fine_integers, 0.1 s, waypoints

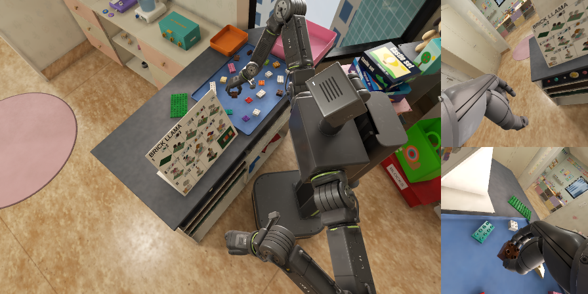R 309 -463 81, 0 0 -100, 99 -12 0, 26, tips 13 18 104, 19 58 105, 4 57 105, -9 35 47, -18 35 43. L 381 300 329, 0 0 -100, -97 26 0, 30, tips 13 -10 104, 12 -69 105, 5 -37 63, -8 -34 55, -17 -32 50. Base. Camera 397 388 1157, 1 -45 -89, -99 9 -6
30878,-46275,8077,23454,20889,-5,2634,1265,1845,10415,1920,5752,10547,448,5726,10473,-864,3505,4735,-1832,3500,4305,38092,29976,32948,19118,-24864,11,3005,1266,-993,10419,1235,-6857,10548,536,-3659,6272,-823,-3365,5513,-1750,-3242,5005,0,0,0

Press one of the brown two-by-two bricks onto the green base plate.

37058,-49658,11276,23429,20922,40,1139,1476,3887,9842,1876,4775,10206,435,4764,10106,-805,3447,4774,-1809,3521,4276,38103,29960,32946,19117,-24863,17,3019,1209,-987,10493,1237,-6868,10549,538,-3658,6280,-825,-3368,5448,-1724,-3246,5017,-14,-49,6
